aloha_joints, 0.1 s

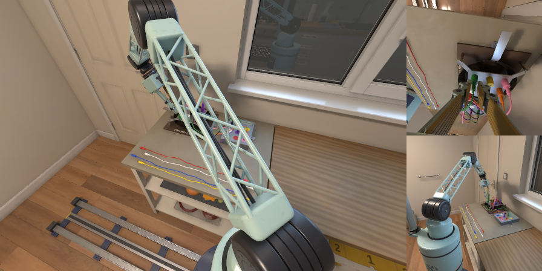R joints 3 60 65 -22 83 149, 871 -165 931, -45 -35 -82, 60 -80 1, 20. Torso joints 128. Base. Camera 48 166 1560, 60 -38 -71, -54 -84 0
[0.047, 1.046, 1.137, -0.382, 1.457, 2.596, 0.12, 0.128, 0.000, 0.000, 0.000]

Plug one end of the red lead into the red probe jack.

[0.045, 1.044, 1.129, -0.382, 1.469, 2.593, 0.12, 0.128, 0.000, 0.000, 0.000]
